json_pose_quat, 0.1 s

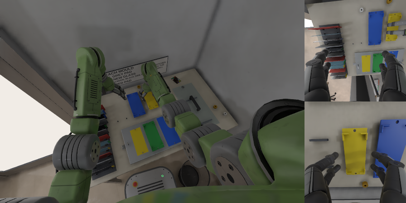R 614 -139 49, 0 0 -100, -11 99 0, 80, tips 18 -48 147, 18 48 147, -18 48 147, -18 -48 147. L 521 95 248, 0 0 -100, 0 -100 0, 126, tips 18 74 147, 18 -74 147, -18 -74 147, -18 74 147. Base. Head -15 58. Camera 101 -18 820, 51 -14 -85, -26 -97 0
{"right": {"position": [0.614, -0.139, 0.049], "rotation": [0.001, -0.057, 0.998, -0.001], "gripper": 0.080, "thumb": [0.018, -0.048, 0.147], "index": [0.018, 0.048, 0.147], "middle": [-0.018, 0.048, 0.147], "ring": [-0.018, -0.048, 0.147]}, "left": {"position": [0.521, 0.095, 0.248], "rotation": [0.000, -1.000, 0.000, 0.001], "gripper": 0.126, "thumb": [0.018, 0.074, 0.147], "index": [0.018, -0.074, 0.147], "middle": [-0.018, -0.074, 0.147], "ring": [-0.018, 0.074, 0.147]}, "base": [0.000, 0.000, 0.000], "head": [-0.260, 1.010]}

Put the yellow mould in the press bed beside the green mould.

{"right": {"position": [0.614, -0.138, 0.045], "gripper": 0.081, "middle": [-0.018, 0.049, 0.147], "ring": [-0.018, -0.049, 0.147]}, "left": {"position": [0.522, 0.095, 0.248]}}
